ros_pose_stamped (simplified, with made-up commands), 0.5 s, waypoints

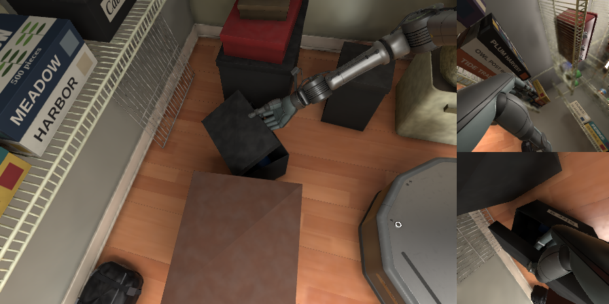R 393 -700 272, 98 -21 -4, -8 -16 -98, 0, tips 18 49 146, 25 69 147, 1 65 148, -15 60 142, -32 74 129. L 423 333 570, 62 -77 12, -78 -63 1, 114, tips 18 13 147, 25 -124 148, 5 -125 149, -15 -125 145, -33 -123 122. Camera 638 -150 1138, -10 -46 -88, -91 40 -10
right_pose: {position: {x: 0.3930, y: -0.7000, z: 0.2717}, orientation: {x: -0.500, y: 0.521, z: -0.573, w: 0.388}}
right_gripper: {position: 0.0003}
right_thumb: {thumb_x: 0.0176, thumb_y: 0.0489, thumb_z: 0.1459}
right_index: {index_x: 0.0248, index_y: 0.0694, index_z: 0.1468}
right_middle: {middle_x: 0.0007, middle_y: 0.0647, middle_z: 0.1479}
right_ring: {ring_x: -0.0145, ring_y: 0.0604, ring_z: 0.1418}
right_little: {little_x: -0.0323, little_y: 0.0739, little_z: 0.1294}
left_pose: {position: {x: 0.4233, y: 0.3329, z: 0.5704}, orientation: {x: 0.601, y: -0.285, z: 0.673, w: 0.324}}
left_gripper: {position: 0.1142}
left_thumb: {thumb_x: 0.0179, thumb_y: 0.0126, thumb_z: 0.1470}
left_index: {index_x: 0.0251, index_y: -0.1241, index_z: 0.1484}
left_middle: {middle_x: 0.0047, middle_y: -0.1245, middle_z: 0.1491}
left_ring: {ring_x: -0.0149, ring_y: -0.1253, ring_z: 0.1447}
left_little: {little_x: -0.0334, little_y: -0.1230, little_z: 0.1224}

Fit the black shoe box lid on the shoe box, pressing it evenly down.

right_pose: {position: {x: 0.3931, y: -0.7002, z: 0.2687}, orientation: {x: -0.500, y: 0.521, z: -0.573, w: 0.387}}
right_gripper: {position: 0.0000}
right_thumb: {thumb_x: 0.0168, thumb_y: 0.0800, thumb_z: 0.1300}
right_index: {index_x: 0.0240, index_y: 0.0625, index_z: 0.1446}
right_middle: {middle_x: 0.0061, middle_y: 0.0508, middle_z: 0.1407}
right_ring: {ring_x: -0.0142, ring_y: 0.0590, ring_z: 0.1410}
right_little: {little_x: -0.0325, little_y: 0.0743, little_z: 0.1294}
left_pose: {position: {x: 0.4233, y: 0.3332, z: 0.5703}, orientation: {x: 0.601, y: -0.285, z: 0.673, w: 0.324}}
